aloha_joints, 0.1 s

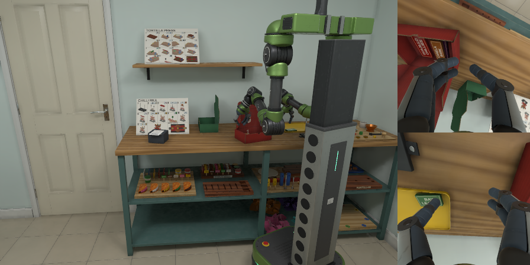R joints -4 0 109 -42 -104 -86, 488 -268 986, 19 -2 -98, 14 99 1, 88, tips 0 -53 146, 12 52 147, -12 52 147. L joints -18 -8 126 -37 -102 -83, 463 156 1040, 36 -17 -92, 13 98 -13, 20, tips 0 19 146, 12 -18 146, -12 -17 146. Torso joints 762. Base. Camera -1032 1237 1542, 85 -43 -30, -45 -89 -1
[-0.321, -0.136, 2.197, -0.648, -1.779, -1.452, 0.16, 0.000, 0.019, 0.146, 0.012, -0.018, 0.146, -0.012, -0.017, 0.146, -0.072, 0.005, 1.901, -0.740, -1.816, -1.509, 0.70, 0.000, -0.053, 0.146, 0.012, 0.052, 0.147, -0.012, 0.052, 0.147, 0.762, 0.000, 0.000, 0.000]

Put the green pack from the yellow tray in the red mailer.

[-0.323, -0.137, 2.199, -0.649, -1.780, -1.451, 0.16, 0.000, 0.020, 0.145, 0.012, -0.017, 0.147, -0.012, -0.017, 0.147, 0.107, 0.095, 1.778, -0.719, -1.735, -1.600, 0.71, 0.000, -0.054, 0.146, 0.012, 0.053, 0.147, -0.012, 0.052, 0.147, 0.762, 0.000, 0.000, 0.000]
